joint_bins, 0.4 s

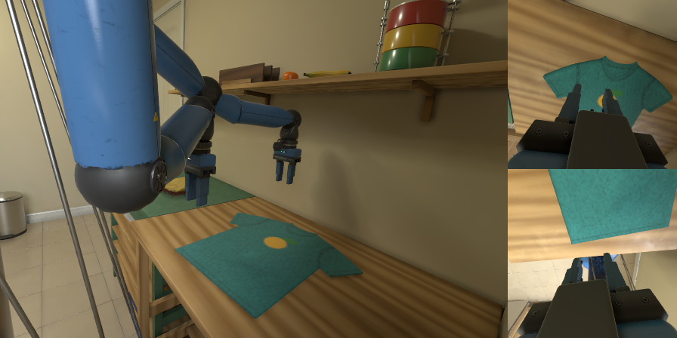R joints -51 0 113 0 -112 40, 298 52 182, 0 0 -100, 19 -98 0, 40. L joints -8 47 40 0 -87 20, 680 127 183, 0 0 -100, 19 -98 0, 40. Torso joints 817. Base. Camera 66 -513 397, 58 79 -21, 82 -57 8

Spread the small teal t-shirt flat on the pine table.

128 129 130 128 126 128 109 128 128 129 128 127 128 108 103 128 128 128
